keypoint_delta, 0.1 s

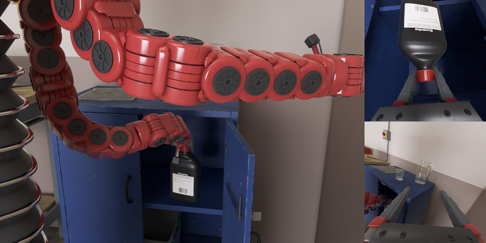R 298 118 976, -31 7 95, 93 -18 32, 80. L 15 446 1183, 14 57 81, -98 -1 17, 38. Camera 1187, 0 27 96, 100 1 0

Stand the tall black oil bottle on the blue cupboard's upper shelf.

R500500500500500499499500499 L501514544543501492468500504
